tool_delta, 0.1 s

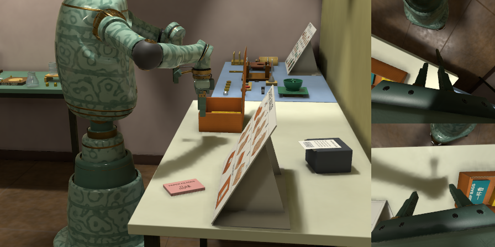R 48 491 1762, -1 100 1, -5 -1 100, 78. L -53 472 2201, -1 100 0, -12 0 99, 26. Base. Camera 610, -1 29 96, 100 2 0

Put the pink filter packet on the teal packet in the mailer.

R513448504501499495500 L500500500500500500500
